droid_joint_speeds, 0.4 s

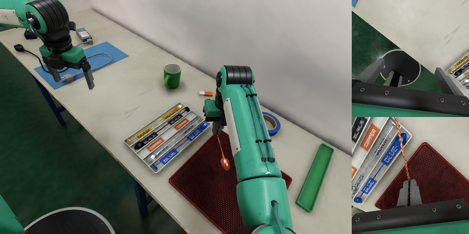R joints 89 45 -80 86 88 -99 -4, 661 -300 105, 0 0 -100, 69 -72 1, 2. L joints 99 41 -78 120 -75 102 -74, 460 147 182, 0 1 -100, 43 -91 -1, 110. Torso joints 548. Camera 242 -412 614, 55 37 -75, 62 -79 7

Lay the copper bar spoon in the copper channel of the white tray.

[-0.04, -0.12, 0.03, 0.20, 0.01, -0.02, 1.03, 1.00, 0.00, 0.00, 0.00, 0.00, 0.00, 0.00, 0.00, 0.00, 0.000]
